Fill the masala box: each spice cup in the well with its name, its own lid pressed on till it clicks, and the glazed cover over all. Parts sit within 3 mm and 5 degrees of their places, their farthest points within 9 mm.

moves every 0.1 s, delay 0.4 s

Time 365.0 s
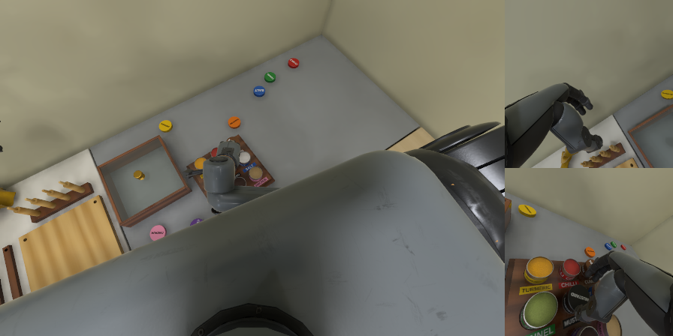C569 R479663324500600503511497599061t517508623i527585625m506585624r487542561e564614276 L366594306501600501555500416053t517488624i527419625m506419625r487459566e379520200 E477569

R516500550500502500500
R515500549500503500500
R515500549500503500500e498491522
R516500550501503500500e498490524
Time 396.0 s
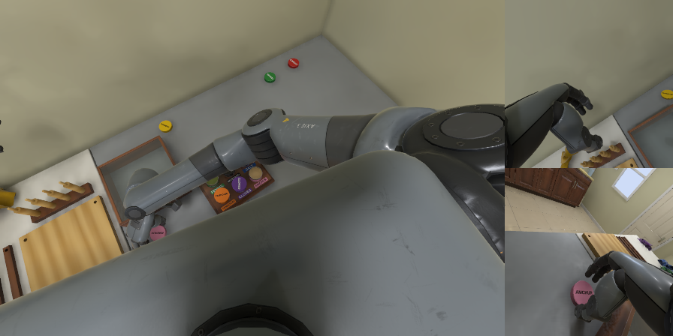C569 R420680264499600498453497412051t517513623i527580624m506581624r487540567e506592302 L366594306501600501555500416053t517488624i527419625m506419625r487459566e379520199 E477569

Rt501504500i500498500m500499500
Rt501510499i500496500m500498499r500500497
Rt501515499i499493500m500496499
R501501500i500495500r500500497
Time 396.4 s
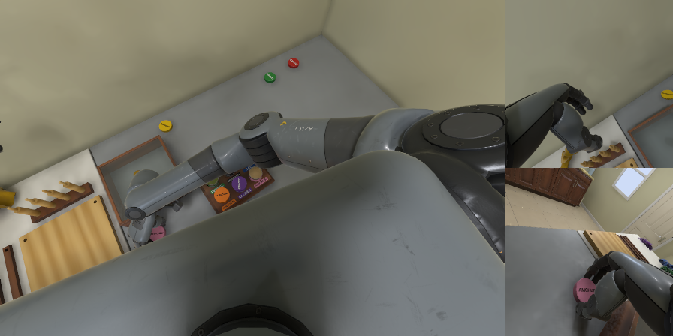C569 R420682264499600498453497412046t516514623i526577624m506577624r487540567e505592301 L366594306501600501555500416053t517488624i527419625m506419625r487459566e379520199 E477569

R501500500t501515498i500494499m500494499r500500497
R500499500i499492499m500493499r500500497
R500496500r500500497
R500487500r500500497
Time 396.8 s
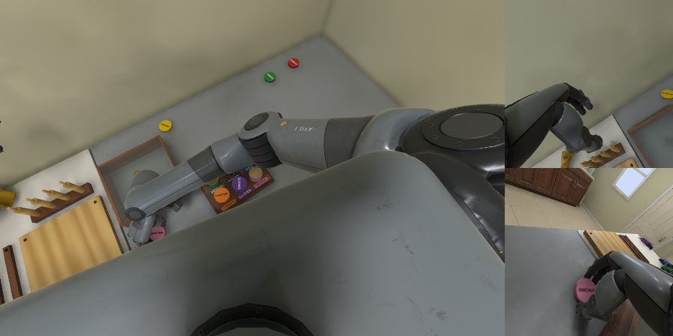C569 R420682264499600498453498412045t517515623i526576625m506576624r487540564e506592301 L366594306501600501555500416053t517488624i527419625m506419625r487459566e379520199 E477569

R501477501500499500500
R502464502500498500500r500501497
R505454505500497500500
R514454513500495500500e515480531
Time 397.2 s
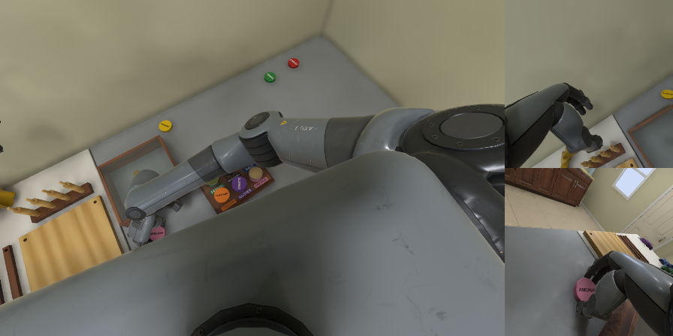C569 R420680264499600498453498412044t516516623i526576625m506577625r487540561e507592303 L366594306501600501555500416053t517488624i527419625m506419625r487459566e379520199 E477569

R525460522500494500500t502514498r500501499e523480533
R534474531500493499500e530484530
R540487536499492499500e535489525
R544496537499492499500e538491521
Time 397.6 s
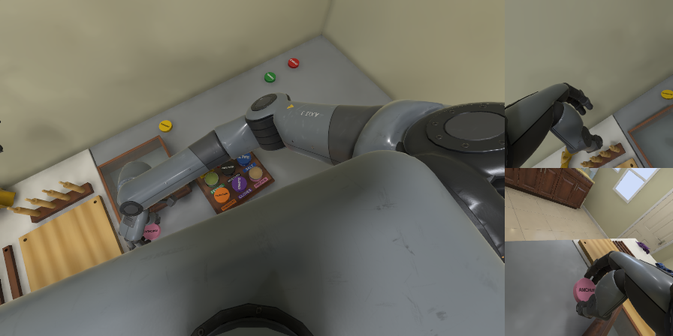C569 R422664265498600498456498410044t516516623i526576625m506576625r487541558e511585314 L366594306501600501555500416053t517488624i527419625m506419625r487459566e379520199 E477569

R546500536499492499500e539491517
R547501533500492499500e539491514
R549501531500492499500e540491511
R550501529499492499500e540489509
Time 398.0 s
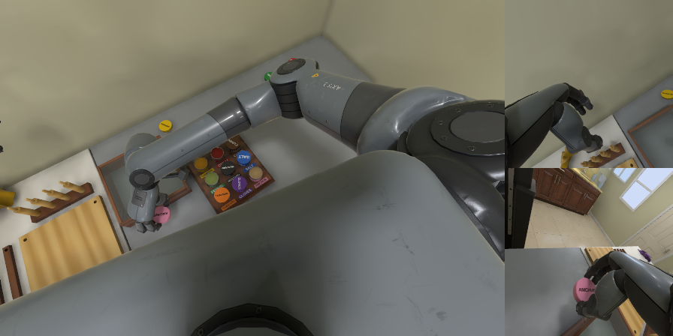C569 R437654279498600498466498406044t517516623i526576625m506576625r487542557e526579325 L366594306501600501555500416053t517488624i527419625m506419625r487459566e379520199 E477569

R551501527499492500500e540487507
R553502525500492500500
R554502524500492499500
R553501522500493499500
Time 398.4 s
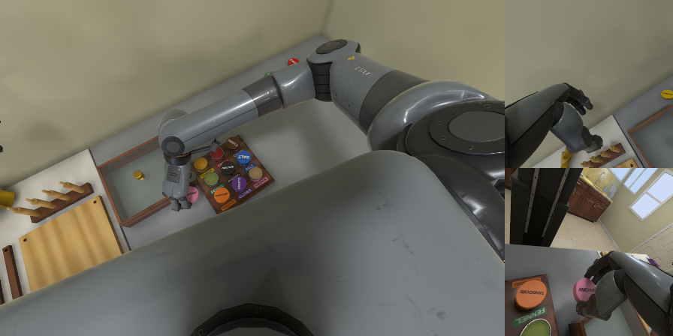C569 R458654293499600498477498403044t517516623i526576625m506576625r487542557e544575331 L366594306501600501555500416053t517488624i527419625m506419625r487459566e379520199 E477569

R552502521500494499500
R547503519499495499500e531485496
R540505516499496499500e523488496
R528508512
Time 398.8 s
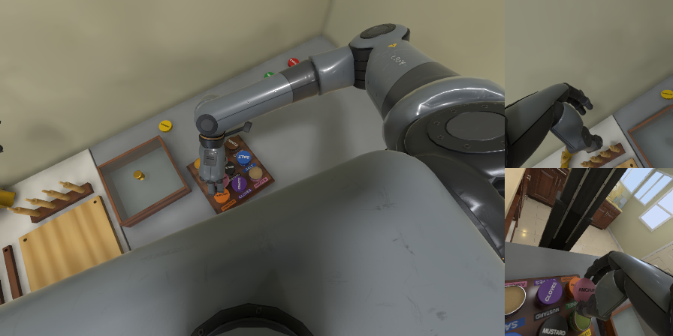C569 R480654303499600498488498401044t517516623i526576625m506576625r487542557e562569331 L366594306501600501555500416053t517488624i527419625m506419625r487459566e379520199 E477569

R517510507500499499500
R507510503
R502510500
R500508500
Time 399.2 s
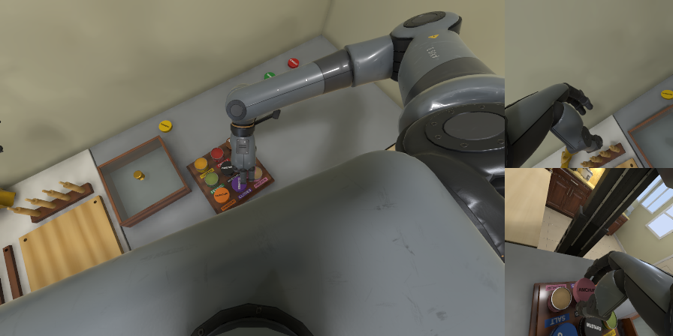C569 R499655310499600497495497400044t517516623i526576625m506576625r487542557e573565329 L366594306501600501555500416053t517488624i527419625m506419625r487459566e379520199 E477569

R500505500
R500503500
R500502500
R500501500
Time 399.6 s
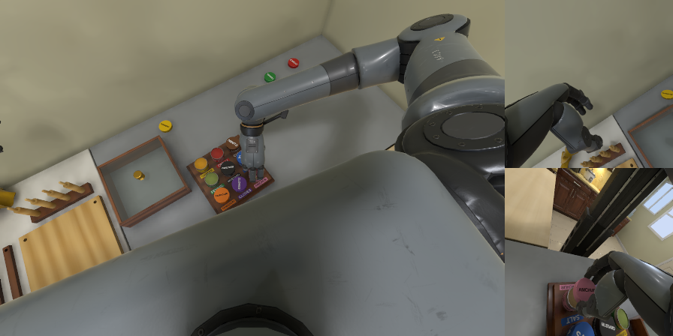C569 R502660312500600497496497400044t517516623i526576625m506576625r487542557e573566328 L366594306501600501555500416053t517488624i527419625m506419625r487459566e379520199 E477569

hold
hold
R499505500t502523496i499488498m500489497
R499511500t503535490i499482496m500483494
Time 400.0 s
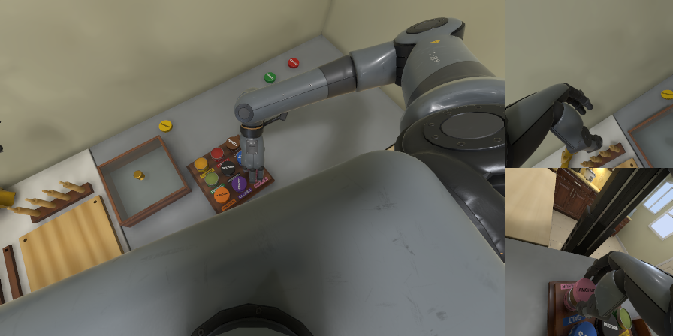C569 R502661312500600497496497400044t517516623i526576625m506576625r487542557e573567328 L366594306501600501555500416053t517488624i527419625m506419625r487459566e379520199 E477569

R499512500t503537489i499481495r500501500
R500511500t504537489i498480495m500482494
R500509500
R500508500
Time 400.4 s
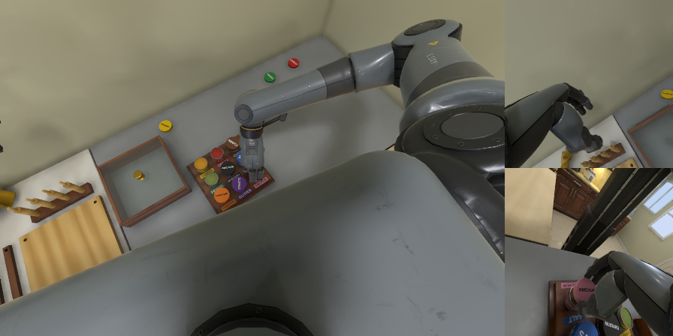C569 R502663312500600497496497400043t517517623i526576625m506576624r487542557e572568328 L366594306501600501555500416053t517488624i527419625m506419625r487459566e379520199 E477569

R500507500t505537488
R500507500
R500507500
R500508500
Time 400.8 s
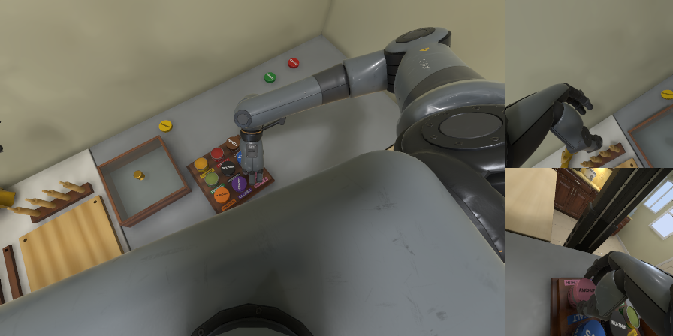C569 R502668312500600497496497400042t516517624i526575625m506576624r486543557e570571328 L366594306501600501555500416053t517488624i527419625m506419625r487459566e379520199 E477569

R500509500
R500510500
hold
hold
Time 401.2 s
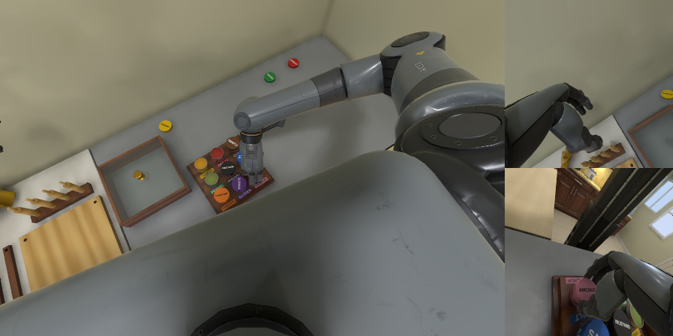C569 R502670312500600498495498400042t516517623i526575624m506576624r486543557e569572328 L366594306501600501555500416053t517488624i527419625m506419625r487459566e379520200 E477569

R500506500t503529493i499486497m500487497
R500503500t501510499i500495500m500495500
R500502500t500499500i500501500m500501500
R500500500t500499500i500501500
Rt500499500i500502500m500502500
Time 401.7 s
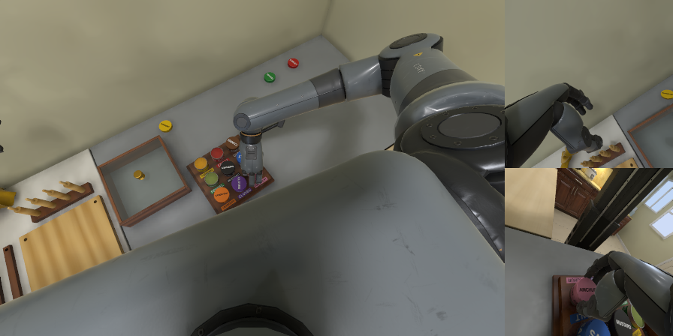C569 R502670312500600498496498400042t516516623i526575624m506575623r486543557e569573328 L366594306501600501555500416053t517488624i527419625m506419625r487459566e379520200 E477569

R500498500t500499500i500502500m500502500
R500489500t500494500i501505500m500505500r500499501e502491503
R499478501t501493500i501508500m500508500r500499505
R494467504500506500500t501496500i500505500m500505500r500497507
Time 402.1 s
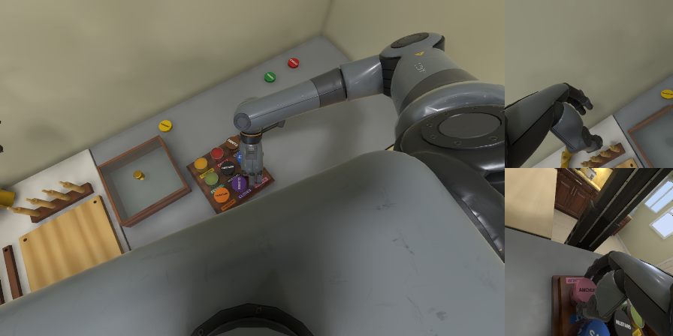C569 R502670312500600497496497400047t516514623i526577624m506577624r486543557e570572327 L366594306501600501555500416053t517488624i527419625m506419625r487459566e379520199 E477569

R488461507500513500500t501499500r500498507
R480465512500517500500t500501500r500499505
R472474516500518500500
R468486519500518500500t500501500r500500502e489496506
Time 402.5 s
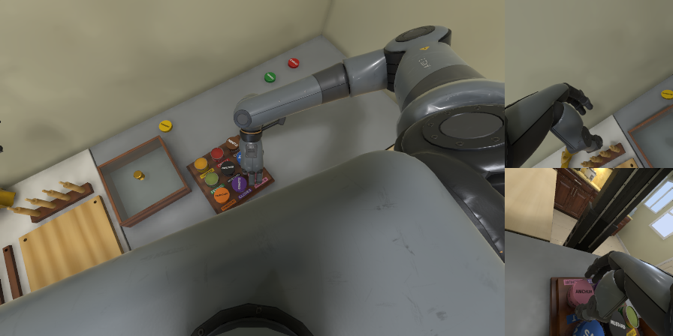C569 R502665312500600498496498400056t516509623i527582625m506582624r487542558e571569328 L366594306501600501555500416053t517488624i527419625m506419625r487459566e379520199 E477569

R466493520501518500500
R466498519500519500500
R467499519500519500500
R466500519501519500500
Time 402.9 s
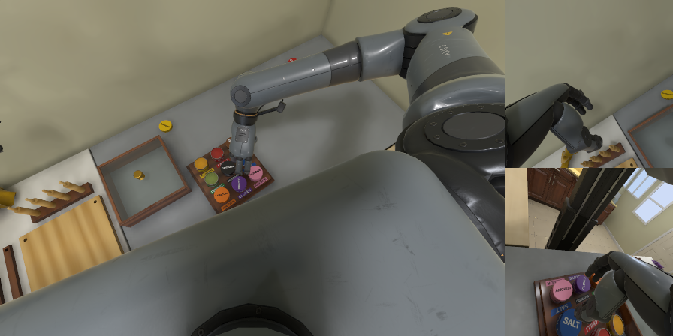C569 R491650318499600498470498405059t517509623i527584625m506584624r487540566e571563330 L366594306501600501555500416053t517488624i527419625m506419625r487459566e379520199 E477569

R465501520501518500500
R465503520501516500500
R467505518501513501500
R475507514501509501500e481504502
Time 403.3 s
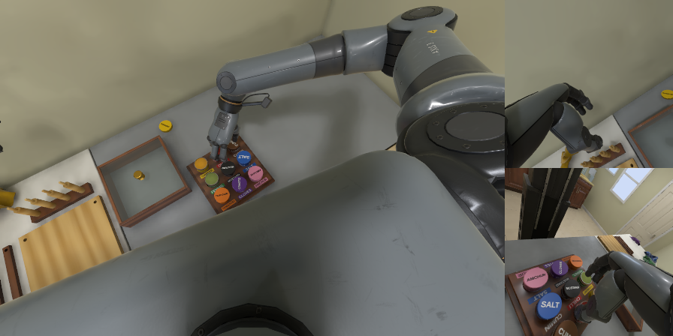C569 R477649327500600499444499417059t517509623i527584625m506584624r487540567e564565332 L366594306501600501555500416053t517488624i527419625m506419625r487459566e379520199 E477569

R486508509
R495506504
R499502500
R501500500500501500500
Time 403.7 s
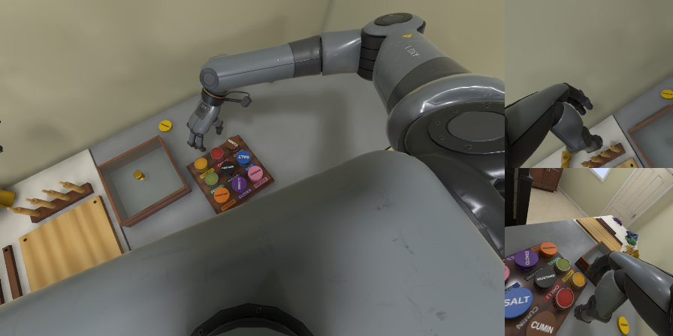C569 R462650335500600499427499432059t517509623i527584625m506584624r487540567e555568333 L366594306501600501555500416053t517488624i527419625m506419625r487459566e379520199 E477569

hold
hold
L504500490
L509500480
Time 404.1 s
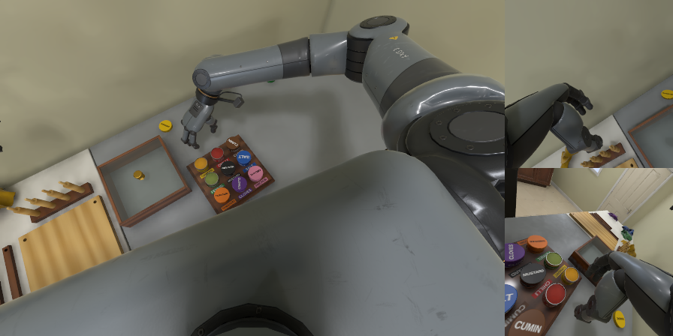C569 R459652337499600500426499433059t517509623i527584625m506584624r487540567e553569333 L366594306501600501555500416053t517488624i527419625m506419625r487459566e379520199 E477569

L510500477
L509499481
L505499489
hold
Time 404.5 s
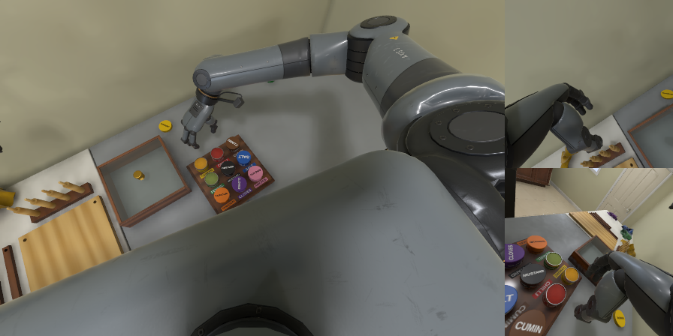C569 R460652337500600499425499434059t517509623i527584625m506584624r487540567e553569333 L367594303501600501555500416053t517488624i527419625m506419625r487459566e381518195 E477569

hold
hold
hold
L501500499
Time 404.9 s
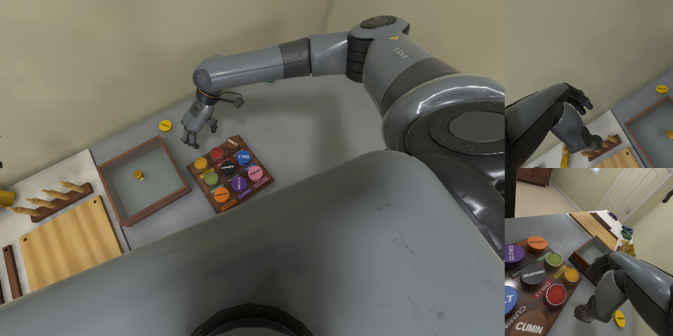C569 R459652337499600500425499434059t517509623i527584625m506584624r487540567e552569334 L370593296501600501555501416053t517488624i527419625m506419625r487459566e383517191 E477569

B504500502
B516500508
B531500517
B542501524
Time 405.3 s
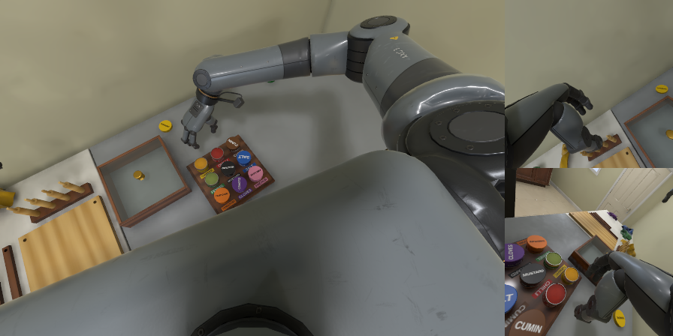C569 R460652337500600499425499434059t517509623i527584625m506584624r487540567e553569333 L370594296501600501555500416053t517488624i527419625m506419625r487459566e384517191 E477569

R496504506 L495504507 B547501526
B545501524
B536501518
L503497495 B521500511
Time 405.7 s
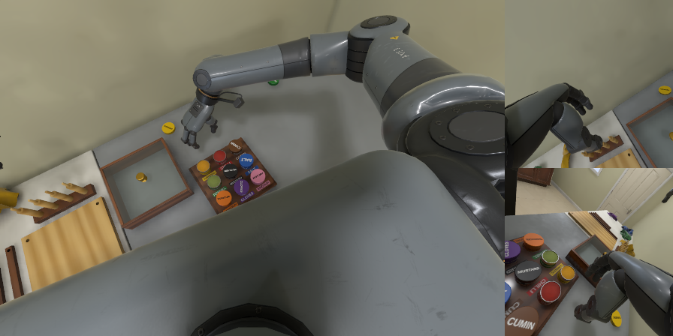C568 R459651338499600500425499434059t517509623i527584625m506584624r487540567e549569338 L370593297501600502555501416053t517488624i527419625m506419625r487459566e382517194 E477569

hold
hold
L505496493
hold
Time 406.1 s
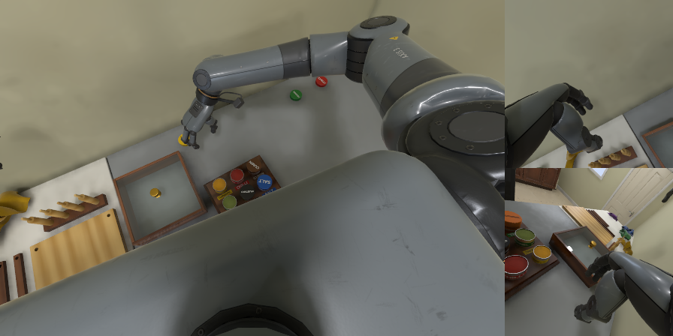C569 R460653336500600499425499434059t517509623i527584625m506584624r487540567e554569330 L370595296502600500555499416053t517488624i527419625m506419625r487459566e385517188 E477569

hold
hold
hold
hold
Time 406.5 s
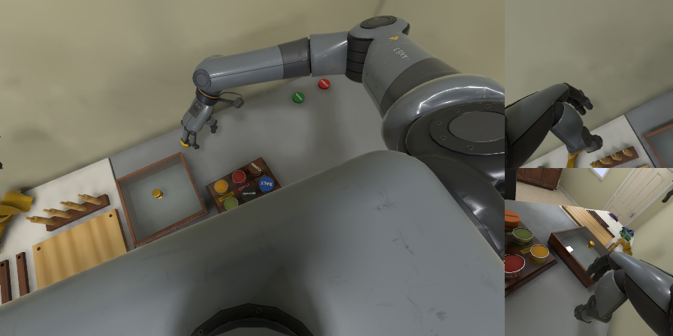C568 R459652337499600500425499434059t517509623i527584625m506584624r487540567e552569335 L370593297501600501555501416053t517488624i527419625m506419625r487459566e383517193 E477569

hold
hold
R492495503
R482491508500501500500
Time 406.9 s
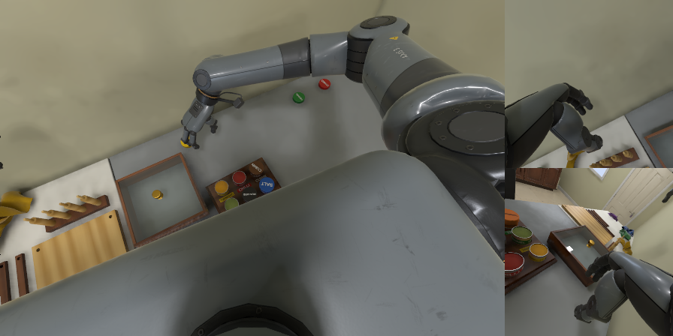C569 R460653336500600499425499434059t517509623i527584625m506584624r487540567e554569332 L370594296501600501555500416053t517488624i527419625m506419625r487459566e384517190 E477569

R470491512500507500500
R462496514500514500500
R462501513500518500500
R466508513500520501500
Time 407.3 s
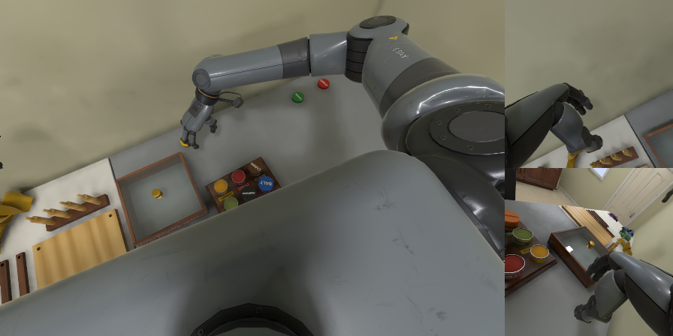C569 R457651338499600500425499434059t517509623i527584625m506584624r487540567e550568334 L370594296501600501555500416053t517488624i527419625m506419625r487459566e383517191 E477569

R472518511500520501500
R479527509501520501500e482509494
R486534506501519501500
R492536503501516501500
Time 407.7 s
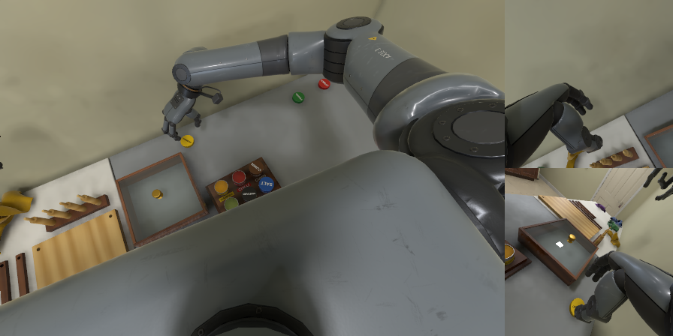C569 R442650343500600499413499451059t517509623i527584625m506584624r487540567e539570333 L370594296501600501555500416053t517488624i527419625m506419625r487459566e384517191 E477569

R497531500501511501500
R500522500501506501500
R501514500
R501509500
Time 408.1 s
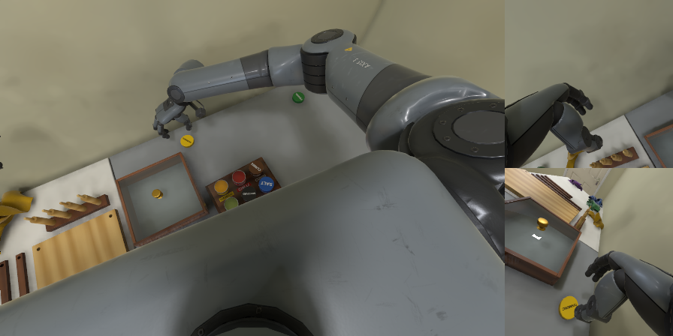C569 R434662347499600499403499477059t517509623i527584625m506584624r487540567e532576329 L370594296501600501555500416053t517488624i527419625m506419625r487459566e384517191 E477569

hold
R500502500
hold
hold
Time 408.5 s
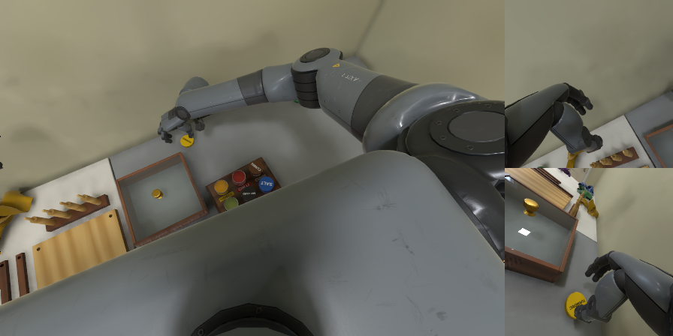C569 R433670347498600500401498485059t517509623i527584625m506584624r487540567e530579327 L370594296501600501555500416053t517488624i527419625m506419625r487459566e384517191 E477569

hold
R504507504
R507514507
R506516506
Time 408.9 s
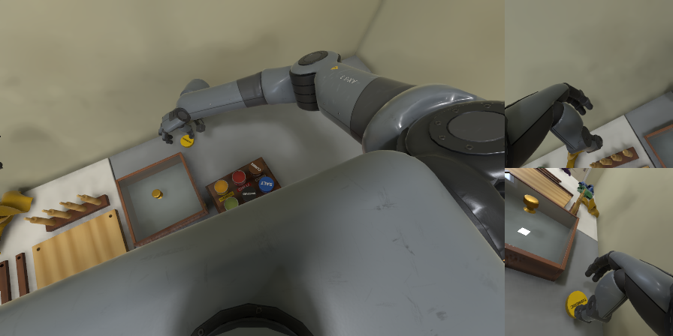C569 R433671347498600500401498485059t517509623i527584625m506584624r487540567e530580326 L370594296501600501555500416053t517488624i527419625m506419625r487459566e384517191 E477569

R503515504t500504500i500497500m500498500
R502515502t500506500i499495500m500496500
R501512501i499495500m500496500
R500508499t500505500i500495500m500496500
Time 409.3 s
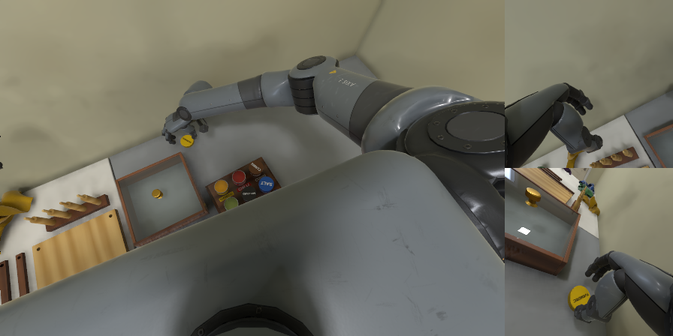C569 R435676349498600500401498485059t517509623i527584625m506584624r487540567e528582324 L370594296501600501555500416053t517488624i527419625m506419625r487459566e384517191 E477569

R500505499t500504500i500495500m500496500
Rt500504500i500495500m500496500
Rt500499500i500500501m500501500
Rt501505500i500499500m500499500r500500499
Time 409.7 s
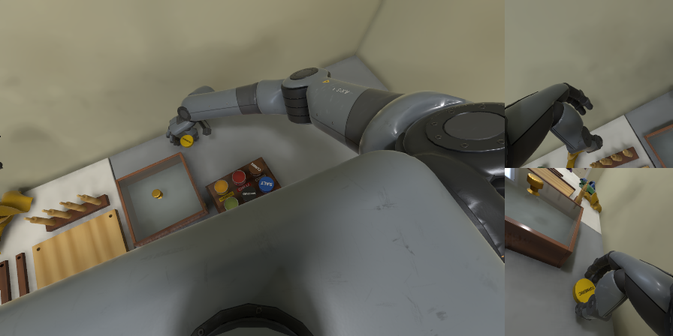C569 R436681350498600500401498485048t517515623i526579625m506580624r487540567e525585321 L370594296501600501555500416053t517488624i527419625m506419625r487459566e384517191 E477569

Rt501510499i500496499m500497499r500500497
Rt501513498i500493498m500494499
R500501500i500494499r500500497
R500500500t501514498i500493499m500494499r500500497
R500498500r500500497
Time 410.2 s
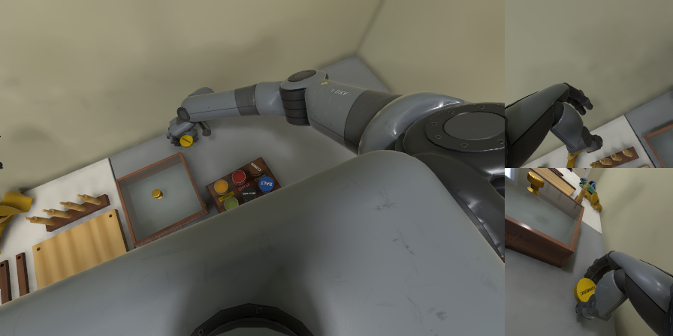C569 R435681350498600500401498485047t517515623i526577625m506579624r487540566e525585321 L370594296501600501555500416053t517488624i527419625m506419625r487459566e384517191 E477569

R500496500r500500497
R500488501r500500497e505491508
R500479501e510485513
R501467500500503500500r500501498
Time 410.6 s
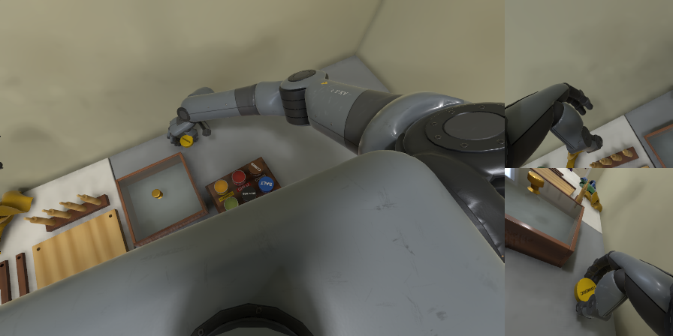C569 R435681350498600500401498485044t517516623i526576624m506578624r487540562e525585321 L370594296501600501555500416053t517488624i527419625m506419625r487459566e384517191 E477569

R503459497500507499500
R509456489500511499500
R515459478499513500500r500501499e544491509
R522470467499515501500
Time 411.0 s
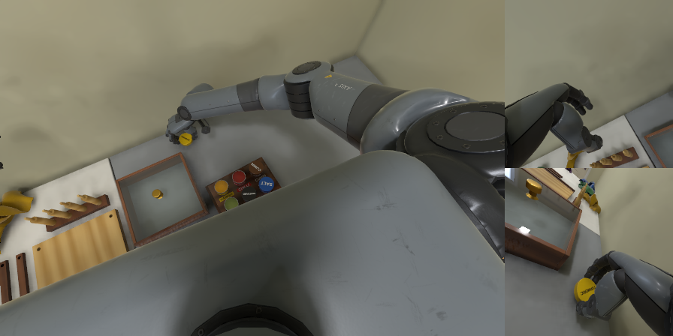C569 R435675350498600500401498486044t517516623i526576624m506578624r487540559e531580326 L370594296501600501555500416053t517488624i527419625m506419625r487459566e384517191 E477569

R528483461500516500500
R530493458500516500500r500501499
R530498457500517500500
R530501456500517500500
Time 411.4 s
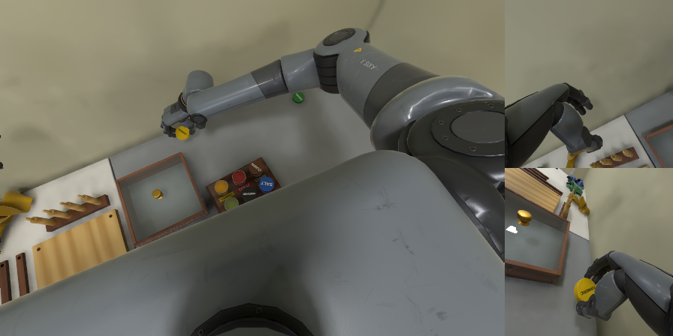C569 R440657343499600500400499502044t517516623i526576624m506578624r487541558e549575330 L370594296501600501555500416053t517488624i527419625m506419625r487459566e384517191 E477569

R530502456500516500500
R531503457500515500500
R530503458500514500500e525519467
R526504463500511499500e520514472
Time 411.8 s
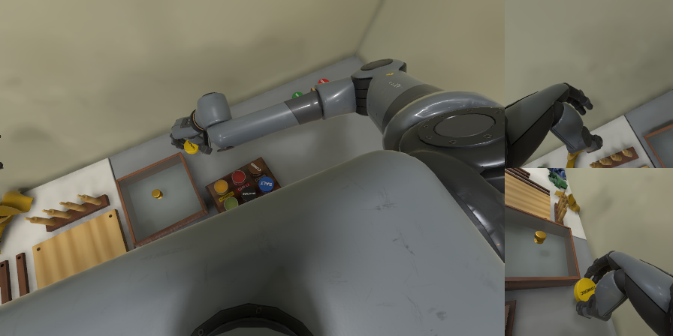C569 R452653324498600501403498526044t517516623i526576624m506578624r486543557e566588319 L370594296501600501555500416053t517488624i527419625m506419625r487459566e384517191 E477569

R521506469500508499500e515510476
R514509479500505499500
R509510487
R504511494
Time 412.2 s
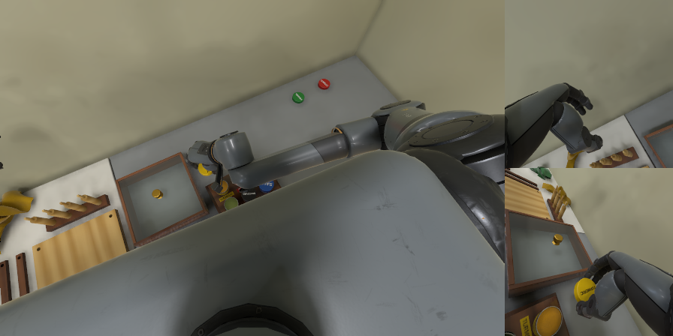C569 R465653306498600501411497546044t517516623i526576624m506578624r486543557e577596305 L370594296501600501555500416053t517488624i527419625m506419625r487459566e384517191 E477569

R501510499
R500508500
R501506500
R500504500
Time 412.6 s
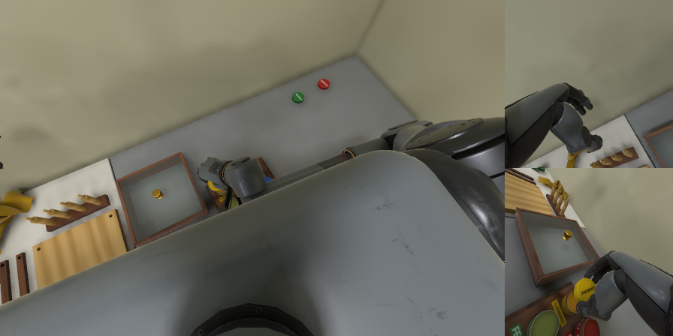C569 R471657297499600501414498551044t517516623i526576624m506578624r486543557e580598299 L370594296501600501555500416053t517488624i527419625m506419625r487459566e384517191 E477569

hold
hold
hold
R503506503t501522496i499489498m500489498r500500501
